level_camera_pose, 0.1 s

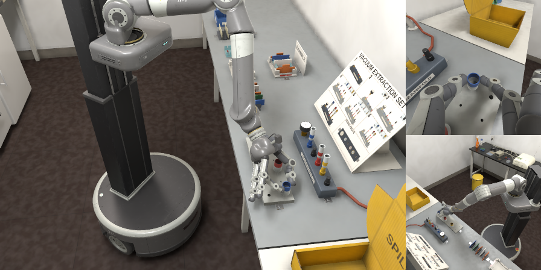R 250 943 805, 46 56 -69, -83 -2 -56, 25, tips 0 -25 176, 30 124 157, 0 24 179, -30 122 159. Base. Camera 1006, -2 67 75, 100 3 0
R562736451546556431417498444025t500500500i500500500m500500500r500500500 B500500500

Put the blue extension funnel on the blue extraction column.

R562736451546556431417498444008t500517493i500492507m500473488r500493506
